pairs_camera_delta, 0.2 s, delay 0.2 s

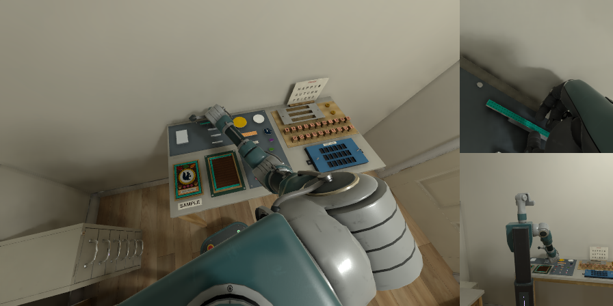R -91 -173 856, -2 40 92, -15 -91 39, 6, tips 17 32 107, 18 62 108, 6 43 74, -10 40 66, -21 40 59. Base. Head -28 60. Camera 667, 0 -49 -87

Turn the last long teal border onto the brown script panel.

position x=+0 y=+0 z=+0 grip=-6 thumb thumb_x=+0 thumb_y=+0 thumb_z=+0 index index_x=+1 index_y=-9 index_z=+0 middle middle_x=+0 middle_y=+0 middle_z=+0 ring ring_x=+0 ring_y=+0 ring_z=+0 little little_x=+0 little_y=+0 little_z=+0 | base forward=+0 left=+0 turn_left=+0.0
